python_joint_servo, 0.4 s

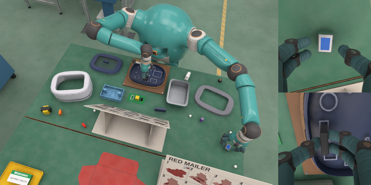R joints 137 43 -88 122 -74 75 95, 344 13 70, 0 0 -100, -98 -18 0, 6, tips 0 -12 145, 12 11 146, -12 11 146. L joints 118 84 -109 43 -61 82 57, 556 613 50, 0 -1 -100, 23 97 -1, 43, tips 0 31 146, 12 -29 146, -12 -29 147. Torso joints 353. Base. Camera 1038 298 1100, -47 -22 -86, -43 90 0
right.servo_j([2.385, 0.745, -1.530, 2.122, -1.292, 1.316, 1.657])
right.gripper.move(0.006)
right.move_thumb(0.000, -0.012, 0.145)
right.move_index(0.012, 0.011, 0.146)
right.move_middle(-0.012, 0.011, 0.146)
left.servo_j([2.062, 1.468, -1.908, 0.746, -1.057, 1.430, 0.986])
left.gripper.move(0.043)
left.move_thumb(0.000, 0.031, 0.146)
left.move_index(0.012, -0.029, 0.146)
left.move_middle(-0.012, -0.029, 0.147)
torso.move(0.353)
base.move(0.000, 0.000, 0.000)

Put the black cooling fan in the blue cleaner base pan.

right.servo_j([2.351, 0.731, -1.548, 2.102, -1.299, 1.307, 1.647])
right.gripper.move(0.000)
right.move_thumb(0.000, 0.006, 0.136)
right.move_index(0.012, -0.002, 0.141)
right.move_middle(-0.012, -0.002, 0.141)
left.servo_j([2.064, 1.470, -1.909, 0.749, -1.058, 1.429, 0.987])
left.move_index(0.012, -0.030, 0.146)
left.move_middle(-0.012, -0.030, 0.147)
